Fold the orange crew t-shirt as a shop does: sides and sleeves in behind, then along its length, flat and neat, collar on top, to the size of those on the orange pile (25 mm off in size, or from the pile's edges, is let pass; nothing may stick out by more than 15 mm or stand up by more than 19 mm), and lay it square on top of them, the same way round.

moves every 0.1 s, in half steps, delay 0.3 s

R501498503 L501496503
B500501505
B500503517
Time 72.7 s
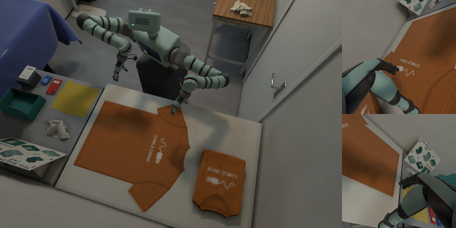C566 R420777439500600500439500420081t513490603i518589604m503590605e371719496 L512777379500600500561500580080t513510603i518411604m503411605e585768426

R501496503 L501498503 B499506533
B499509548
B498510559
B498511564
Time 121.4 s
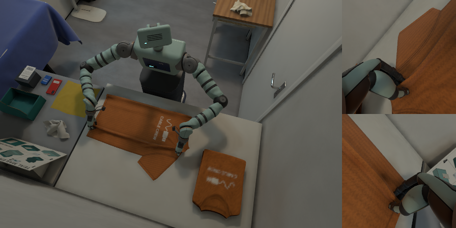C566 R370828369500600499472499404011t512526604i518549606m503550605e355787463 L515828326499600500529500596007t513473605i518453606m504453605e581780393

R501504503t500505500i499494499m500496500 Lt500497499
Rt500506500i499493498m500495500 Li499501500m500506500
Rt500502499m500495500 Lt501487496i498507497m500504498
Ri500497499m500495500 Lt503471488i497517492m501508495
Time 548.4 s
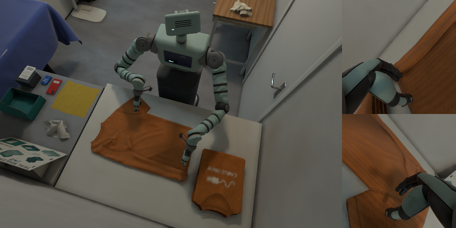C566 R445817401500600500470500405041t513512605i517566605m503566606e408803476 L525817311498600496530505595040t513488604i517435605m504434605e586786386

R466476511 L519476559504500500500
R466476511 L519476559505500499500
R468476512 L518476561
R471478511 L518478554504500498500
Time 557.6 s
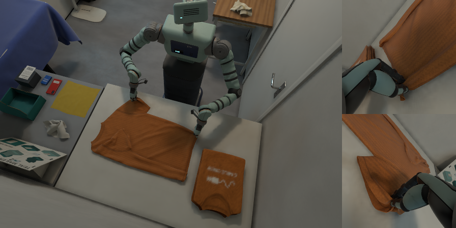C566 R436825420500600500471500404000t512532605i518540605m504541605e415800509 L545828355500600500530500595000t513469605i519458605m502460605e612796420

R492470477497496501500 L499490495
R491472476496496500500 L499490495501500498500
R492472474495496501500 L499490495
R492472477495496501500 L499490495503500499500
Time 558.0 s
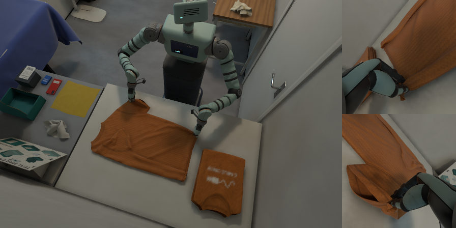C566 R434818415500600499474499404000t512532605i518540605m504541605e413797503 L545825354500600500530500595000t513469605i519458605m502460605e611795419

R492470477495496501500 L499490495
R491470476495496501500 L499490495503500499500
R491472476495496501500 L500490493
R493470475 L500490493
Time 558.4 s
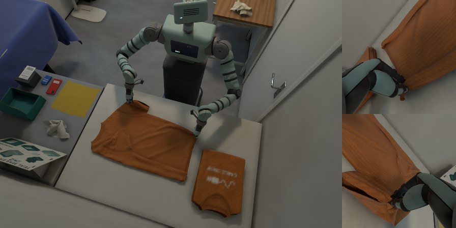C566 R432812409499600496476496403000t512532605i518540605m504541605e411795498 L544823352501600502530498595000t513469605i519458605m502460605e610794417

R492472477496498500500 L499488495502500501500
R492472477495496501500 L499488495503500499500
R491470476495496501500 L499490495
R491472476495496501500 L499492495501500498500
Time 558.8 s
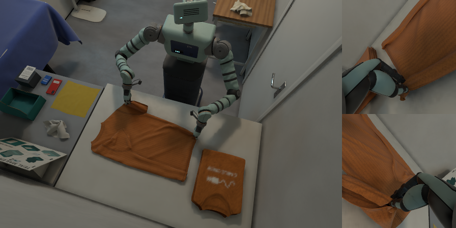C566 R430806403499600493479493402000t512532605i518540605m504541605e410792493 L544822350501600503530497595000t513469605i519458605m502460605e609793415

R492474477495496501500 L498490492503500499500
R494474478496496500500 L498490492
R493474475496496500500 L498492492
R492474477495496501500 L498492492501500498500
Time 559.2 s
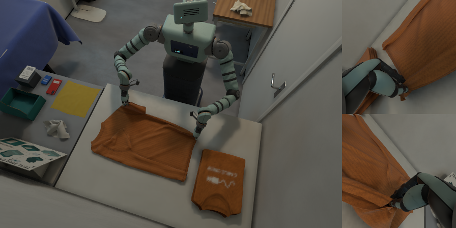C566 R428801397498599489482489402000t512532605i518540605m504541605e410789489 L543820349502600505530495595000t513469605i519458605m502460605e607791414

R492474477495498501500 L500490493503500499500
R492472477495498501500 L499490495
R492474477495496501500 L498492492
R492474477496496500500 L498492492503500499500
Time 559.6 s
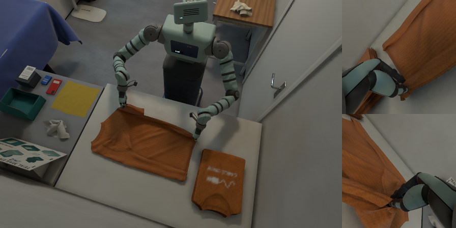C566 R426796392498599486485486402000t512532605i518540605m504541605e410787485 L543819346502600507529493595000t513469605i519458605m502460605e605790412

R492474477496496500500 L497490494
R492474477495498501500 L498492492
R493474480495498501500e509496475 L499492495501502498500
R497484489 L499492497
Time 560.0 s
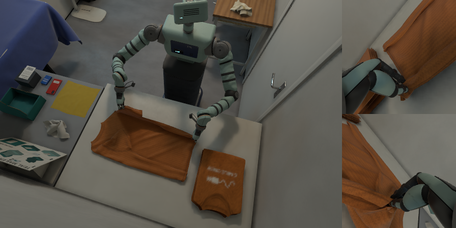C566 R424790386498598483488483402000t512532605i518540605m504541605e410784480 L542818344502600508529491595000t513469605i519458605m502460605e603788410

R499492497
hold
hold
hold
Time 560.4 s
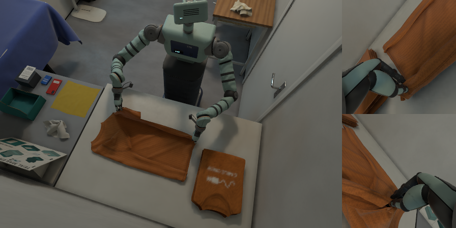C566 R423786381499598480490480403000t512532605i518540605m504541605e411783476 L541817343503600509530490595000t513469605i519458605m502460605e602787409

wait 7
R498496492497500501500 L501496498502500501500
R495494481 L500496493
R495494476497500501500 L498494492
R493494475495500501500 L498494492502498501500
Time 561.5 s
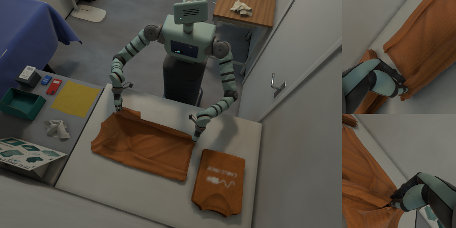C566 R422786381498598480490480403000t512532605i518540605m504541605e411783476 L541817343503600509530490595000t513469605i519458605m502460605e602787409

R492494477495500501500 L498492492
R493496480495500501500 L500494493501500498500
R493504480495502501500 L499496495
R493516480495502501500t504523490 L499500495503500499500
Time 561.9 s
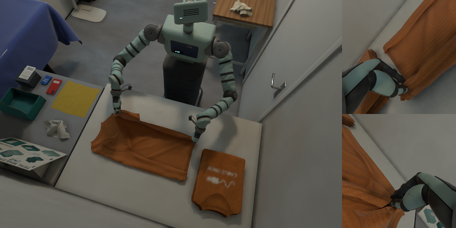C566 R421786376498597477490477403000t512532605i518540605m504541605e413782473 L541816341503599511530489595000t513469605i519458605m502460605e600786408

R495522481493502500500 L499500495
R495524481493502500500 L499500495503500499500
R495522481492502502500 L498500496503500499500
R495522481492502502500 L500502496503500499500
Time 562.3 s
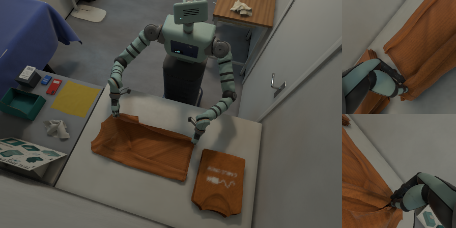C566 R419787371497597474489474404000t512532605i518540605m504541605e414783470 L540816339503599512529488595000t513469605i519458605m502460605e598785406

R495522481493502500500 L500500496m502505497
R495522481493502500500 L499500495503500499500
R493522480493502500500 L499502495
R493522480495502501500 L499502495503500499500
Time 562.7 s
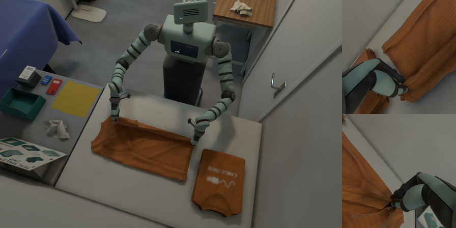C566 R417793365496595469488468406000t511532605i518540605m504541605e417786470 L540817337504599515529485594000t513469605i519458605m502460605e596784405

R495522481495502501500 L498500496503500499500
R495522481493502500500 L499500495
R495522481492502502500 L500500496503500499500
R495522481492502502500 L500500496
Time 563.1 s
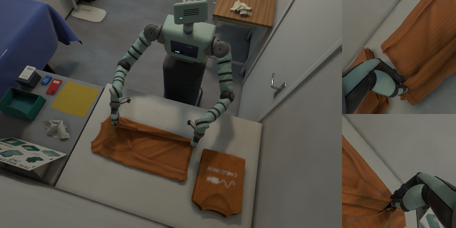C566 R416799360495593465487464407000t511532605i518540605m504541605e420788468 L539818335504598517529482594000t513469605i519458605m504460605e594783404

R497520482495504501500 L499502495503500499500
R497518482496504500500 L498502496
R496518484495504501500 L499502497503500499500
R496520486495504501500 L499502497504500498500
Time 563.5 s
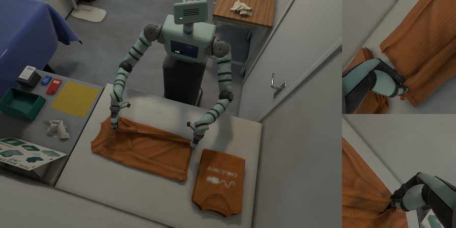C566 R414805355493591460486459410000t511532605i518540605m504541605e422789466 L539819334505598519529480594000t513469605i519458605m504460605e592782404

R496520484495506501500 L500502496
R496518484495506501500 L499502495503500499500
R497518485 L498502496503500499500
R496518484497504501500 L499502497503500499500
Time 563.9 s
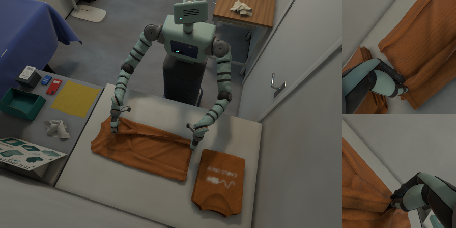C566 R413810351492590457484456411000t511532605i518540605m504541605e425790463 L538820333506597522529478593000t513469605i519458605m504460605e589781403

R496518484495506501500 L499502497503500499500
R497518485495506501500 L499500497503500499500
R497518485495504501500 L500500496503500499500
R496518486495504501500 L499502497503500499500
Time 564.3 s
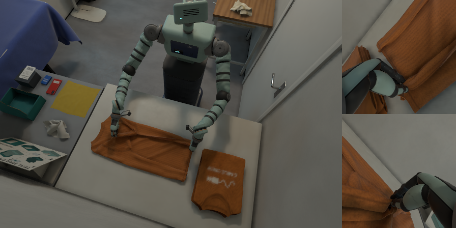C566 R411815347490589455481454413000t511532605i518540605m504541605e429790460 L538822331507597524529475593000t513469605i519458605m504460605e586779402

L498500499
R502500501
hold
hold
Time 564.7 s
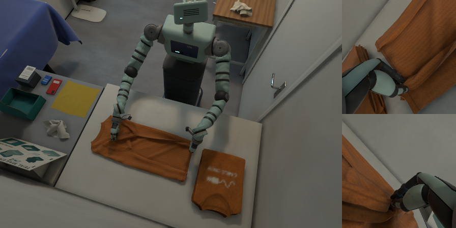C566 R410820342487587452478450416000t512532605i518540605m504541605e433789456 L538823330507596526528473592000t513469605i519458605m504460605e583778401

hold
R501496503
hold
hold
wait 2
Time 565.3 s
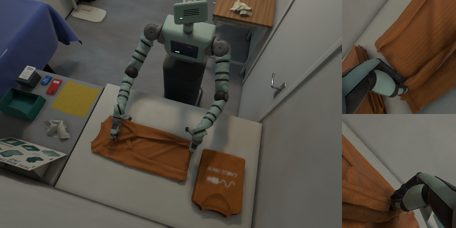C566 R410821342487587452478450416000t512532605i518540605m504541605e433789455 L537823330507596526528473592000t513469605i519458605m504460605e583777401

hold
R501496498497502501500 L500498500
R500498493 L499498497498502499500
R498498492496502500500 L499498495496502500500
R496498491495502501500 L499496495
R498498492495504501500 L499496495497500501500
R498498492495504501500 L499498495497500501500
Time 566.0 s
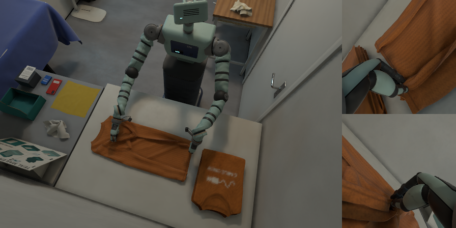C566 R410821341486586451477449417000t512532605i518540605m504541605e434788454 L537823329508596525529473592000t513469605i519458605m504460605e582777401

R499496490495502501500 L499498497497500501500
R499498490495502501500 L498498496495500501500
R498498492495504501500 L498498496
R499498495496504502500 L499498497497500501500
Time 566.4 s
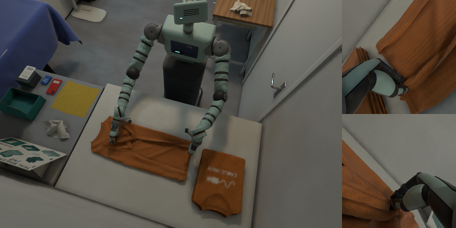C566 R409821338485584447476445420000t512532605i518540605m504541605e437786451 L537823327507597524529475592000t513469605i519458605m504460605e581776400

hold
L501496503
hold
R502494508498500499500
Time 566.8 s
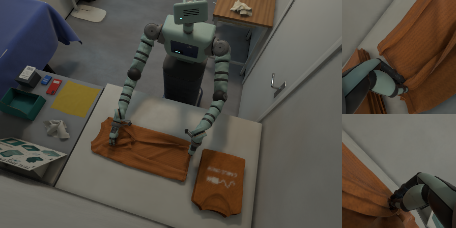C566 R408822335482582445475442422000t512532605i518540605m504541605e440782446 L536824325507598521529478593000t513469605i519458605m504460605e580776400

hold
hold
R502494504
hold
hold
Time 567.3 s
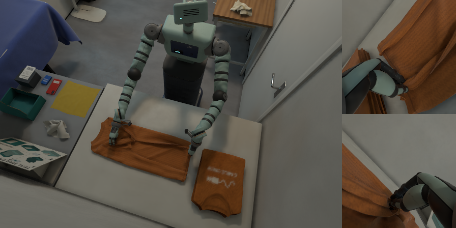C566 R408822335483581445475442422000t512532605i518540605m504541605e440782446 L536824325507598521529478593000t513469605i519458605m504460605e580776400

hold
L501496505
hold
hold
hold
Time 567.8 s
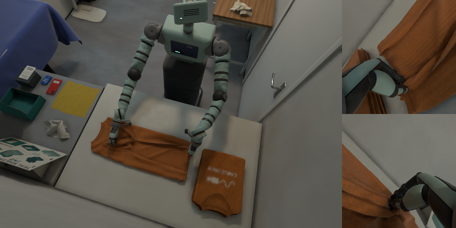C566 R408822335483581445475442422000t512532605i518540605m504541605e440781446 L536824325507598521529478593000t513469605i519458605m504460605e580776400

Rt503520491i498488494m500496497 Lt502478491i497513494m500504497
Rt502507497i499500499m500505500 Lt501491496i498501498m500494499
Rt501492499i500515501m500515500 Lt500507499i500487500m500483500
Rt502486500i500519501m500517501 Lt500513500i500482500
Rt502483500i500520499m500515500 Lt500517500i499482499m501483501
Rt501490501i500511500 Lt500510500i499490500m500492501
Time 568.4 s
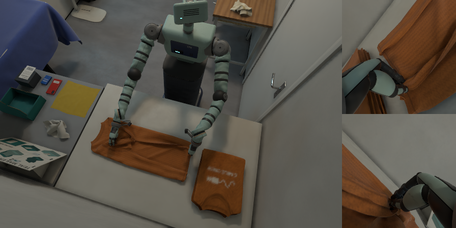C566 R408822335483581445475442422000t511532604i517541605m504543604e440781446 L536824325507598521529478593000t513469605i518457606m503459604e580776400

Rt500496500i500504500m500503500 Lt500504500i500497500
hold
Ri500499500 Li500501500
hold
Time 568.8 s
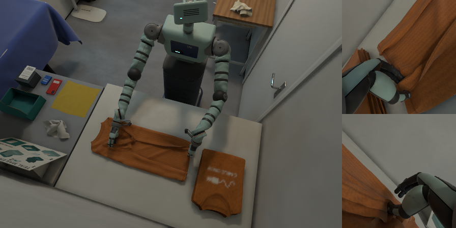C566 R408822335483581445475442422030t513518604i518561605m504560605e440781446 L536824325507598521529478593030t513482604i518439605m504439605e580776400

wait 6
R503488506 L501490503
R504474509502500501500 L502482501496500502500
R504466509 L502476501494500503500
R504464509 L503472499493502500500
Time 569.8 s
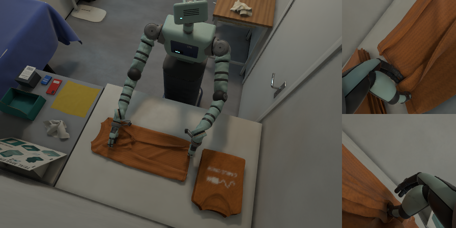C566 R408822335483581445475442422031t513518604i518561605m504561605e440781446 L536824325507598521529478593031t513483605i518439605m503439605e580776400

R505462507501500498500 L501472498495500501500
R503464506 L501474498494500503500
R502466513503500499500 L503474499494500503500
R505466524505500499500 L504474500495500501500
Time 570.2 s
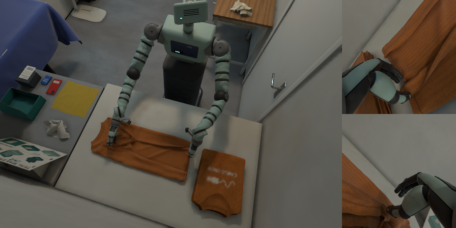C566 R408815336482582446475443422031t513518604i518561605m504561605e438784449 L536819324506598517530482594031t513483605i518439605m503439605e582776400

R506466534508500498500 L504474500495500501500
R505468535508498498500 L503474502
R505468535508498498500 L505474503497500501500
R505468535508500498500 L506474501495500501500
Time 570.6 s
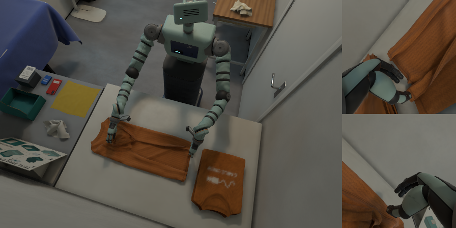C566 R409808339483584449474446420031t513518604i518561605m504561605e435787452 L537814323504599512530487594031t513483605i518439605m503439605e585776400

R506468534506500497500 L507474500495500501500
R506470534506500497500 L504474500495500501500
R504468533508500498500 L504474500495500501500
R503468534508500498500 L506474501496500502500
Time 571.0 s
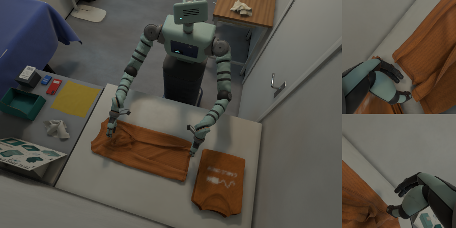C566 R410802347485587454474451417031t513518604i518561605m504561605e432790458 L538809323503600509530490595031t513483605i518439605m503439605e587775400

R503468534508500498500 L506474501496500502500
R504468533508500498500 L504474500495500501500
R506468534508500498500 L504474500495500501500
R506468534508500498500 L504476500
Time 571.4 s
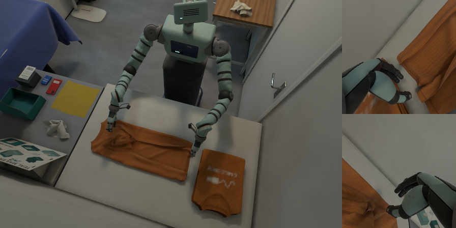C566 R411796354486590459473456414031t513518604i518561605m504561605e429792461 L539804322502600506530494595031t513483605i518439605m503439605e589774400

R504468533509500496500 L506474501496500502500
R504470533509500496500 L506474501495500501500
R506476526 L503480502
R502486513503500499500
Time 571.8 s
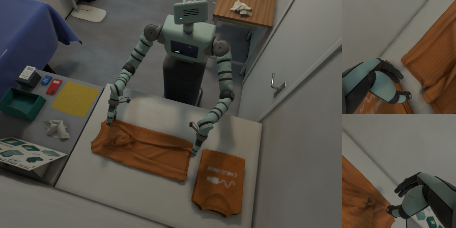C566 R412790360488592463473461412031t513518604i518561605m504561605e428792463 L539800322501600503530497595031t513483605i518439605m503439605e590773399

R500494504
hold
L501496503
hold
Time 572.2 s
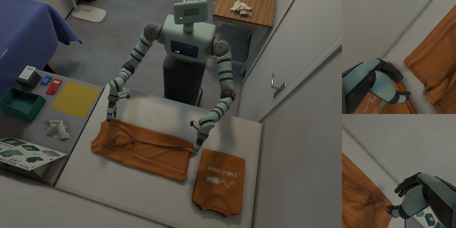C566 R412786365489594467472466410031t513518604i518561605m504561605e426791463 L540796321500600501530499595031t513483605i518439605m503439605e592772399

R499496506 L498496503 B500500501
R496496511500502500500 L493496505499502502500 B501500503
R492498514e491498508 L488496505 B502500505
R489498515500502500500 L485498505500502500500 B502500507
R486496520500504500500 L483498506500504500500 B502500508
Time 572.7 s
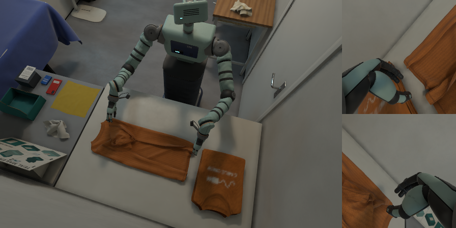C566 R412786365490594468472466410031t513518604i518561605m504561605e426791463 L540796321500600501530499595031t513483605i518439605m503439605e591772399

R484496523500504500500 L480496507498504499500 B503500509
R482496527500504500500 L476496509498504499500 B504500511
R480496530500504500500 L472496509500506500500 B504500512
R477498533500506500500 L470498508500506500500 B504500513
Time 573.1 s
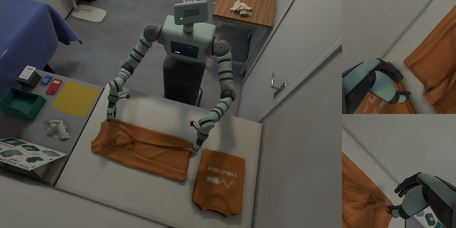C566 R412786365490594468472466410031t513518604i518561605m504561605e425792463 L540796321500600500530500595031t513483605i518439605m503439605e592772400

R476496534500506500500 L466498511500506500500 B504500515
R475496539500506500500 L463496513500506500500 B505500516
R473498542500508500500 L461494512500506500500 B506500517
R469498542500508500500 L459498511500508500500 B506500518
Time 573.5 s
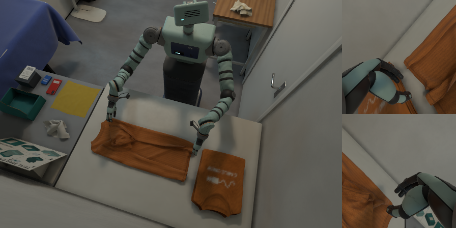C566 R412786365489594467472466410031t513518604i518561605m504561605e424793462 L540796321500600500531500595031t513483605i518439605m503439605e591772400

R468498544500508500500 L456498512500508500500 B506499520
R468496548502508501500 L454496513499508502500 B506499521
R466496552502508501500 L453496514499508502500 B507500521
R465496554500510500500 L450496515500508500500 B507500521
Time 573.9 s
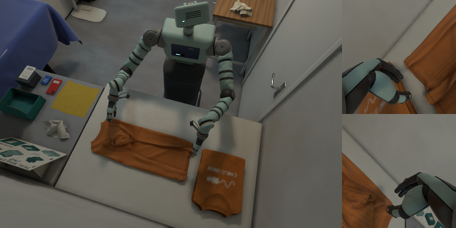C566 R412786365490594467472465411031t513518604i518561605m504561605e422796461 L540796321501600500531500595031t513483605i518439605m503439605e591772400

R464496551500510500500 L451496513500510500500 B507500522
R463498553500508500500 L447496516500510500500 B507500523
R462498554500510500500 L447498516499508502500 B508500524
R461496556500510500500 L447496516499508502500 B508500524
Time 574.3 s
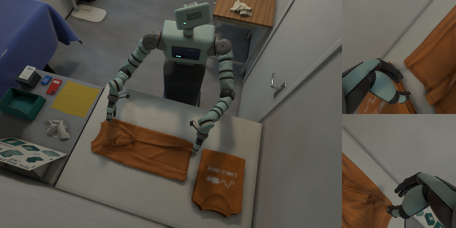C566 R412786366489594467472465411031t513518604i518561605m504561605e420798459 L539796321501600500530500595031t513483605i518439605m503439605e591771400

R464496555502510501500 L448496514500510500500 B507500524
R463496557502510501500 L447498516500510500500 B507500524
R463496557500510500500 L446496518500510500500 B508500524
R461496556500510500500 L447496516500510500500 B508500524
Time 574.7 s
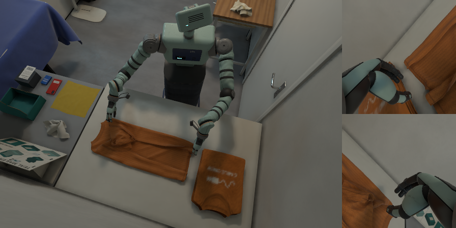C566 R412786365490594467472465411031t513518604i518561605m504561605e419799458 L540796321500600500530500595031t513483605i518439605m503439605e590771401

R462498554502510501500 L448498514501510503500 B507500524
R464498555502510501500 L448496514499510502500 B507500523
R464496555500508500500e494506538 L449496517500508500500e471488497 B508500523
R464496551500508500500e498506536 L450496515500508500500 B507500522
